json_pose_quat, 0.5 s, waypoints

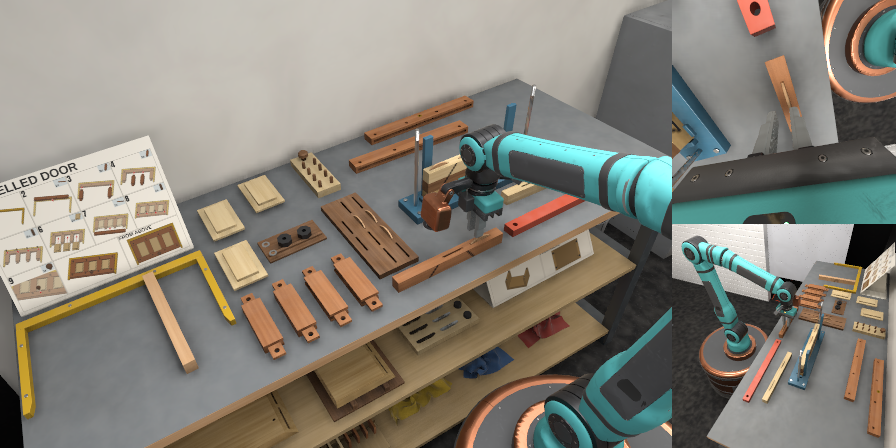R 460 47 65, 0 0 -100, -100 -4 0, 18. Base. Camera -309 616 915, 72 -22 -66, -35 -93 -8
{"arm": {"position": [0.460, 0.047, 0.065], "rotation": [0.001, 0.722, -0.691, 0.001], "gripper": 0.018}, "base": [0.000, 0.000, 0.000]}

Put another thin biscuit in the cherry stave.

{"arm": {"position": [0.524, 0.133, 0.076], "rotation": [0.001, 0.424, -0.906, 0.001]}}
